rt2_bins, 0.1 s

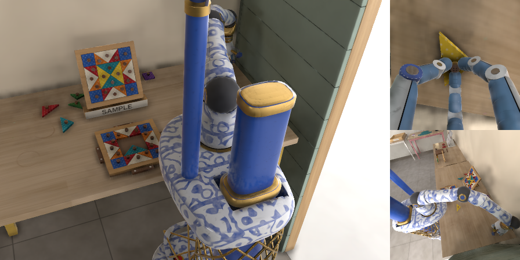R 607 -291 27, 0 2 -100, 19 98 2, 11, tips 0 -14 147, 12 7 147, -11 7 147. Base. Camera -840 502 1107, 68 -31 -67, -39 -92 4

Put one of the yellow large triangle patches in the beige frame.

0 128 128 134 128 128 128 255 128 131 127 124 125 126 132 126 126 128 128 128
